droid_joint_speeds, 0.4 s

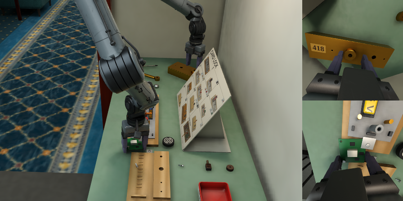R joints 31 34 -101 86 -36 -40 17, 195 -168 21, -5 0 -100, 95 31 -4, 69. L joints 32 33 -37 40 -57 -35 -66, 473 428 90, 0 0 -100, -77 64 0, 55. Torso joints 741. Base. Camera 262 -1110 849, -1 84 -54, 100 2 2

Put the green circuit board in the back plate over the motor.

[-0.20, 0.08, 0.07, 0.13, 0.10, -0.14, 0.46, 0.40, -0.05, 0.03, 0.01, 0.07, -0.01, 0.00, 0.04, 0.42, 0.000, 0.001, 0.000, 0.002]
